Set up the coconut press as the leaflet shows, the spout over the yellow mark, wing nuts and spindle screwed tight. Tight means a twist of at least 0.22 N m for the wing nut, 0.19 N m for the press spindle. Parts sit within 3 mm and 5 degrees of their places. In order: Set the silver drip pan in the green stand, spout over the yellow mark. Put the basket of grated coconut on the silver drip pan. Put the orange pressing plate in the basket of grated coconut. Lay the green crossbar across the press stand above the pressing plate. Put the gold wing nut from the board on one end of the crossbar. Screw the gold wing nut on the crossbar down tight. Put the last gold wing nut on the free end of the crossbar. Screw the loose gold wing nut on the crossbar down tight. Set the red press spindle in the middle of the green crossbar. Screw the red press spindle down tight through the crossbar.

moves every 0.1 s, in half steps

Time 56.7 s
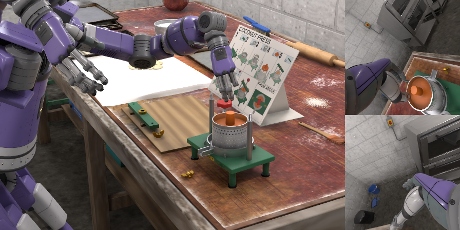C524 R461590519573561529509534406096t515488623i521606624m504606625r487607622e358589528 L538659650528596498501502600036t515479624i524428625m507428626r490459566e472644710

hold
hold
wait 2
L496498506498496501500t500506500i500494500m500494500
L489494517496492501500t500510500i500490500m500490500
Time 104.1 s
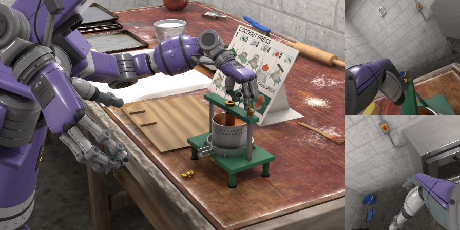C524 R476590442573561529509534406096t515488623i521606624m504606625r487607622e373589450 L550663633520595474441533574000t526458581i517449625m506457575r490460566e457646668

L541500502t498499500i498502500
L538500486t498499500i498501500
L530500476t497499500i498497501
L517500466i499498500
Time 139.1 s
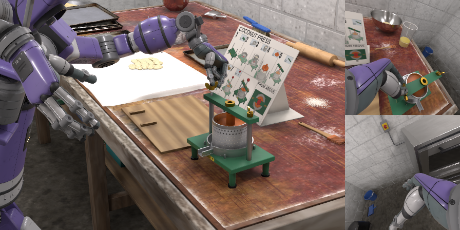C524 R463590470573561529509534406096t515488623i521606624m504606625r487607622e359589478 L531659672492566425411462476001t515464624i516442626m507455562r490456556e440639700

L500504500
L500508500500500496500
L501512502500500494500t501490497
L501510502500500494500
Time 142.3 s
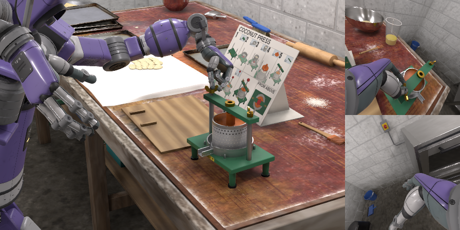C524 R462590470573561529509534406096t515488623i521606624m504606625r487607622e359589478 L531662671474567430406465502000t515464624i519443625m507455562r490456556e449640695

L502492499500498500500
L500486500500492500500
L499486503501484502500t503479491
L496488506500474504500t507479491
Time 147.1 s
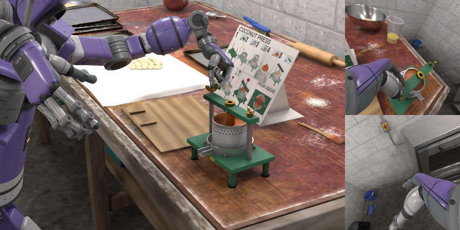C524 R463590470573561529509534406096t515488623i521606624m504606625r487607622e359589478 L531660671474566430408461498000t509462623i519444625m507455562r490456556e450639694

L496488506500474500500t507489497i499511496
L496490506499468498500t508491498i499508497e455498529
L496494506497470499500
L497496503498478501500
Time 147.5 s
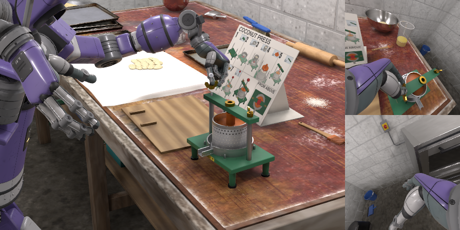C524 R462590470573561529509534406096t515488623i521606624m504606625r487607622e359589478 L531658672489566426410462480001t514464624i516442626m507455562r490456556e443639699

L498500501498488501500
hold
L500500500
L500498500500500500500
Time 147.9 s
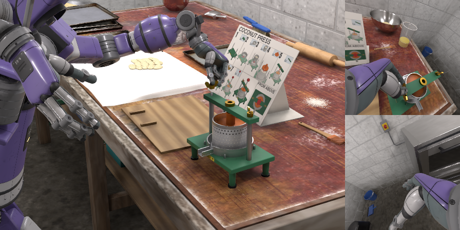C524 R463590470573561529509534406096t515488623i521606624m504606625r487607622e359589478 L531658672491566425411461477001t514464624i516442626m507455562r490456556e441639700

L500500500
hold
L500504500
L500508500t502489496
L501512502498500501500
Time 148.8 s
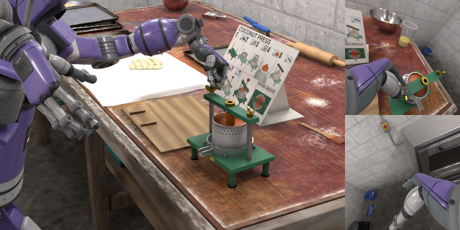C524 R463590470573561529509534406096t515488623i521606624m504606625r487607622e359589478 L531661672491565424411461477000t514464624i516442626m507455562r490456556e440640700

L503508501
L504504499
L500504496
L497502497
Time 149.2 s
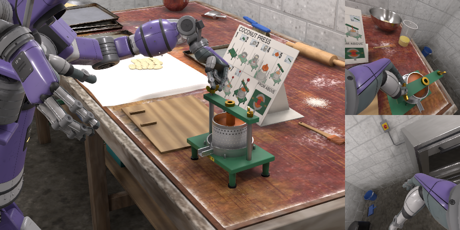C524 R463590470573561529509534406096t515488623i521606624m504606625r487607622e359589478 L531662672491564424411461477001t515464624i516442626m507455562r490456556e440641700

L493502498t500490497
L494502502
L497502503
L500500504
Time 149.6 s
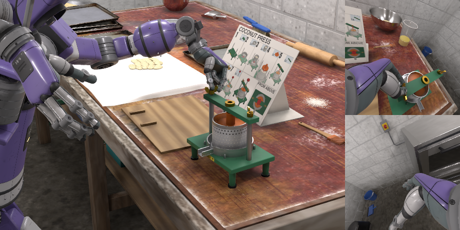C524 R463590470573561529509534406096t515488623i521606624m504606625r487607622e359589478 L530662672491564424411461477000t514463623i516441626m507455562r490456556e439641700

L502500506t502490497i502513496
L504500505
L505500502t501487495i502515495
L504500499t502484494i503516494
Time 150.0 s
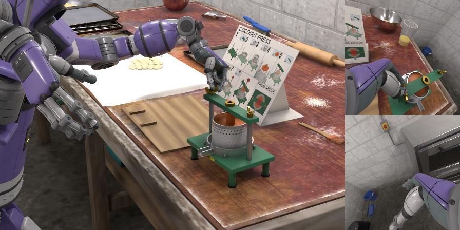C524 R463590470573561529509534406096t515488623i521606624m504606625r487607622e359589478 L531663673491564424411461477001t514464624i516443626m507455562r490456556e440641700

L503500497t502480493i503517493
L499500496t503478491i504519492
L497500497t503476490i504521491
L496500500i502522490
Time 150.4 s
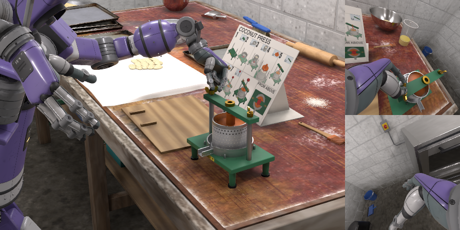C524 R463590470573561529509534406096t515488623i521606624m504606625r487607622e359589478 L530663672491564424411461477000t514463623i519442626m507455562r490456556e440641700

L497500503t503478491
L498502507t504481492i504521491
L501502508t504479491i505523489
L504502505
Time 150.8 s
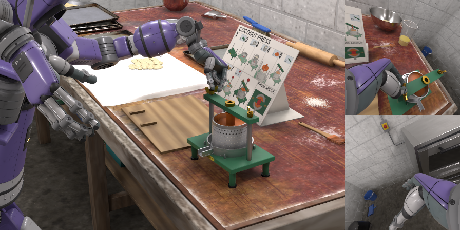C524 R463590470573561529509534406096t515488623i521606624m504606625r487607622e359589478 L530663672491564424411461477000t514463623i516443626m507455562r490456556e440641700

L505502502t503478491i504522490
L503504501i504521491
L500506500
L500506500
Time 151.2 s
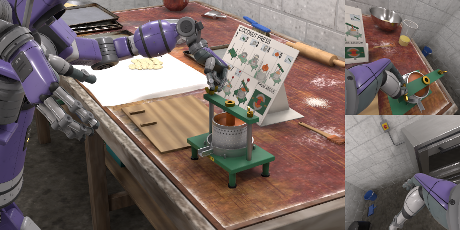C524 R462590470573561529509534406096t515488623i521606624m504606625r487607622e359589478 L531663673491564424411461477000t514464624i516443625m507455562r490456556e440641700

L500508500501502502500
L502508499501514502500
L505508496500530500500
L506508493500538500500
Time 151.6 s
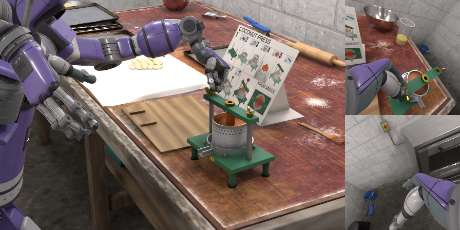C524 R462590470573561529509534406096t515488623i521606624m504606625r487607622e359589478 L531663672484564425409461486000t515464624i516444625m507455562r490456556e444641698

L505506492500536500500
L504502492501524502500
L500500496
L499498498
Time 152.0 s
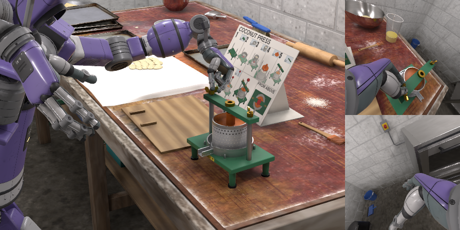C524 R463590470573561529509534406096t515488623i521606624m504606625r487607622e359589478 L531663672471564429408461502000t515464624i516443625m507455562r490456556e451639694

L500496500
Lt501480492i503518493
Lt501487496i502511496
Lt501489497i502509497
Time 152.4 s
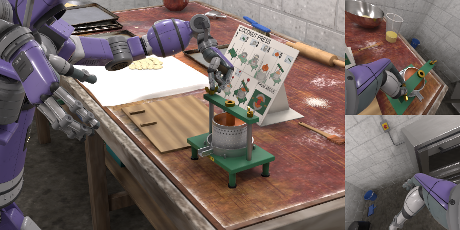C524 R463590470573561529509534406096t515488623i521606624m504606625r487607622e359589478 L531663672471564429408460502000t513464624i516443626m507455562r490456556e451639694

L500498500t501490497
Lt501491497i501509497
Lt501493498i500507498
Lt500494498i500506498
L500500500t500498499i500502499
Lt500501500i501500500
Li501499500
Lt501502500i501498500
Lt500502500i500498500
hold
Lt500501500m500501502r500501502
L500498500t500503500i499497500
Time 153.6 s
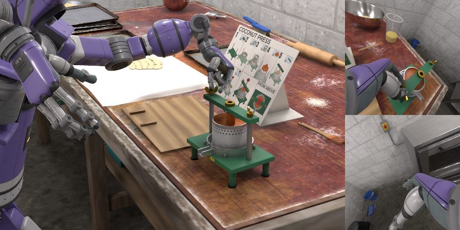C524 R463590470573561529509534406096t515488623i521606624m504606625r487607622e359589478 L531662672471564429408460502005t513467624i517439626m507455563r490457556e451639694

L500488500
L498476501t501503500m500500501
L498470501m500500505r500501504
L500470500501500497500m500500504r500501505
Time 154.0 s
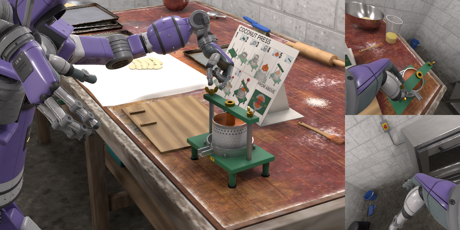C524 R463590470573561529509534406096t515488623i521606624m504606625r487607622e359589478 L531658672471564429408460502009t514470624i516436626m507456565r490458559e452638694

L498480501507498495500t501500501r500502506
L496492501516492492500m499502504r500501504
L492496503529486487500r500501503
L489496504538480482500m500501504
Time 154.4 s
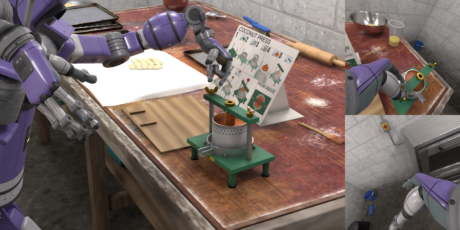C524 R463590470573561529509534406096t515488623i521606624m504606625r487607622e359589478 L530656672478573436406466493008t515470625i516435626m506458571r490460565e448637697

L484494504546476479500
L484496502547476476500
L485496501549476476500m500499501
L487498500547476478500
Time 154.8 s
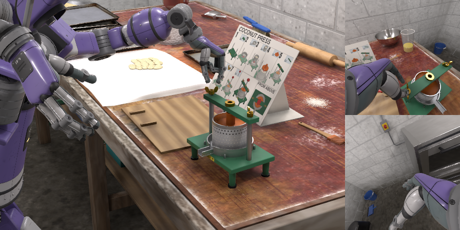C524 R463590470573561529509534406096t515488623i521606624m504606625r487607622e359589478 L528656674500592462406488469009t515470625i516435626m507458573r490460566e436634704

L487498500549476478500m499499501
L487500500547476478500
L487502500547476476500
L489502500543478478500
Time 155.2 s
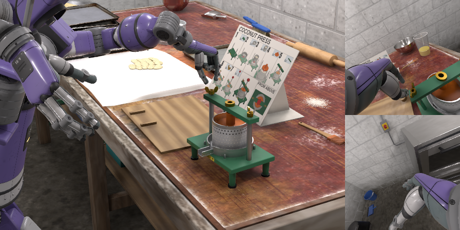C524 R463590470573561529509534406096t515488623i521606624m504606625r487607622e359589478 L526656675520598497413516454009t515470625i516435626m506457574r490460566e434633705

L491500499534484483500
L494498500524488489500
hold
L501500502504498499500
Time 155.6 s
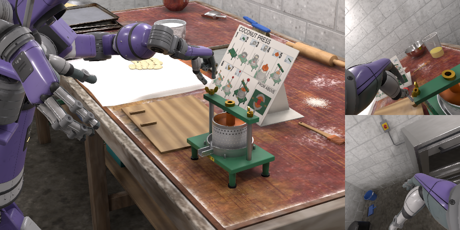C524 R463590470573561529509534406096t515488623i521606624m504606625r487607622e359589478 L525656676528595516420533450009t515470625i516435626m506457574r490460566e435636704

L501502502
hold
hold
hold
Lt504499500i499498500m500500502
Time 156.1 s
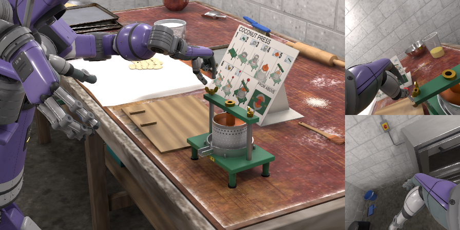C524 R463590470573561529509534406096t515488623i521606624m504606625r487607622e359589478 L525656676528595517420533450009t515470625i516435626m506457574r490460566e435636704

Lt527488497i499475500m500500514r500501507
Lt546469485i503447491m498471546r498492533
Lt544452469i508434477m497419543r495451553
Lt519445458i509452475m499399512r492407531
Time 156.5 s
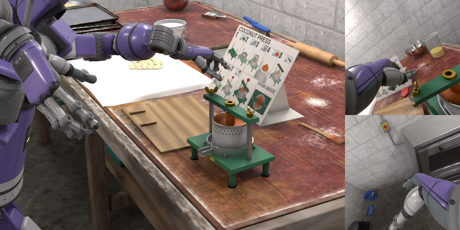C524 R463590470573561529509534406096t515488623i521606624m504606625r487607622e359589478 L525656676528595517420533450029t567432603i520373612m503402627r486433616e435636704

Lt495455463i508477483m501426485r494411499
Lm501470483r499449481
Lt493491494i501502502m500494495
Lt498506505i494523518m499521512r501505503
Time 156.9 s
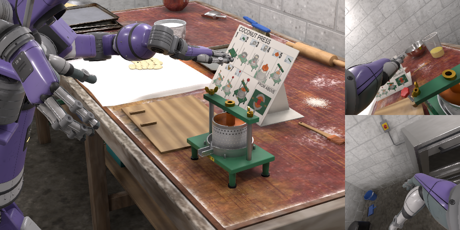C524 R463590470573561529509534406096t515488623i521606624m504606625r487607622e359589478 L525656676528595517420533450025t558398576i525363604m504353609r483361604e435636704

Lt495521512i491555527m500568515r502545517
Lt484535511i493577519m501595482r505587498
Lt472543502i498566505m502574454r506584460
Lt472536496i501536497m501533456r505548451
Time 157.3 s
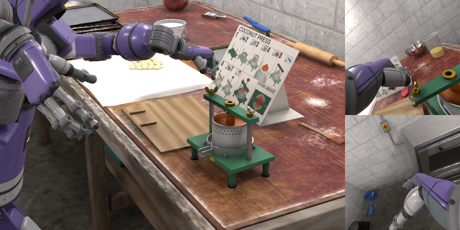C524 R463590470573561529509534406096t515488623i521606624m504606625r487607622e359589478 L525656676528595517420533450000t536438586i517444627m505454587r489457588e435636704

Lt482522495
Lt490511496i500504499m501501494
Lt496502497m500500497r500500494
L500506500t498501498i500503499m500500498
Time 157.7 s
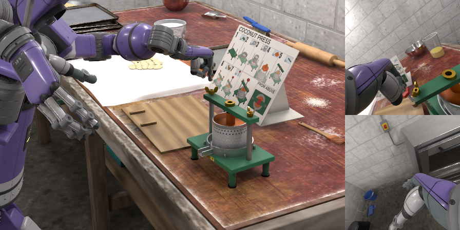C524 R463590470573561529509534406096t515488623i521606624m504606625r487607622e359589478 L525656676528595517420533450000t523455582i517451625m506457575r490460568e435636704

L500518500t499501498e498498501
L502530499e494500502
L502532499t499501499
L508526497
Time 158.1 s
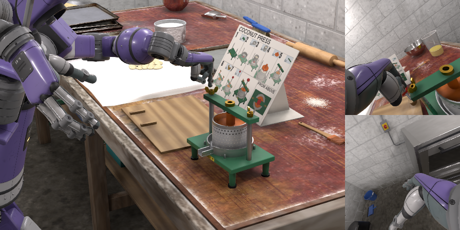C524 R463590470573561529509534406096t515488623i521606624m504606625r487607622e359589478 L525662676528595517419532450000t521456581i517452625m506457574r490460566e434636704

L521512494
L531502486
L530500476
L518500468
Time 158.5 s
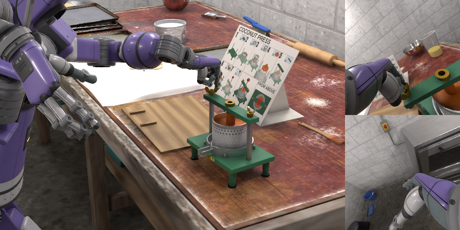C524 R463590470573561529509534406096t515488623i521606624m504606625r487607622e359589478 L531662673528595516419532450000t521456581i517452625m506457574r490460566e439640701

L504500464
L491500465
L478500468
L468500478
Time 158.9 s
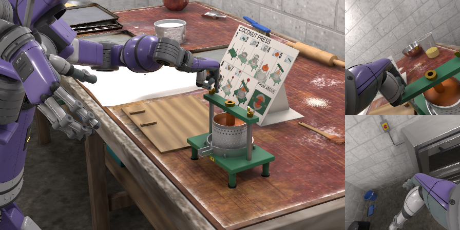C524 R463590470573562529509534406096t515488623i521606624m504606625r487607622e359589478 L528662666528594516420533450000t521456581i517449626m506457574r490460566e442643698

L463500492i500503499
L465500509
L469500520i500504499
L479500531
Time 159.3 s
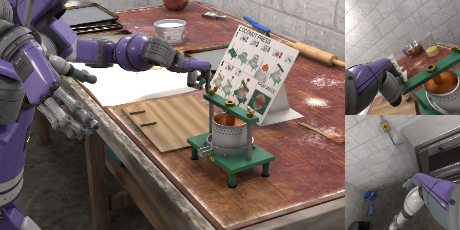C524 R463590470573561529509534406096t515488623i521606624m504606625r487607622e359589478 L522663668528594516419533451000t521456581i517452625m506457574r490460566e437641701

L490500538i501504499
L506500538
L519500535
L530502525i499498501
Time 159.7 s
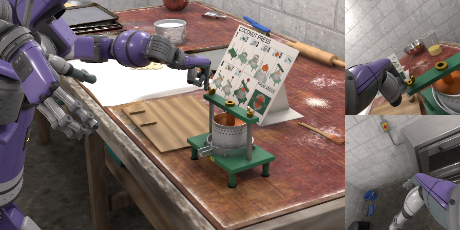C524 R463590470573561529509534406096t515488623i521606624m504606625r487607622e359589478 L524663675528595516419532450000t521456581i518458623m506457574r490460566e433638704

L536500512
L537500497
L534500481i499497501e535514479
L523502470i499497501
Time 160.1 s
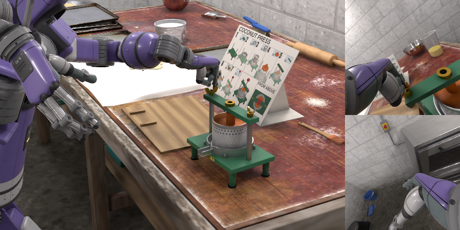C524 R463590470573561529509534406096t515488623i521606624m504606625r487607622e359589478 L530663674528595517420532450000t521456580i518454624m506457574r490460566e438640701

L511500462i499497501
L496500461i499497501
L484500463i499498501
L473500474
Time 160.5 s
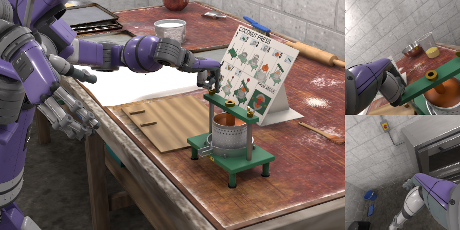C524 R463590470573561529509534406096t515488623i521606624m504606625r487607622e359589478 L529663667528595516420533450000t521456580i517449625m506457574r490460566e442643698

L465502487
L463500503i500502499
L465500515i500503499
L474500527
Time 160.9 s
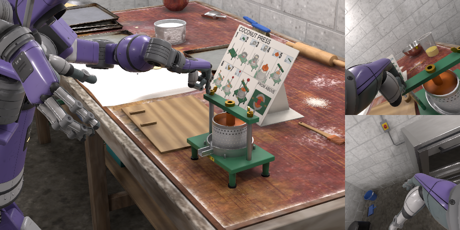C524 R463590470573561529509534406096t515488623i521606624m504606625r487607622e359589478 L522663667528594516419533451000t521456580i517453624m506457574r490460566e438642700

L485500535
L499500539
L514500538
L526502529i499498501
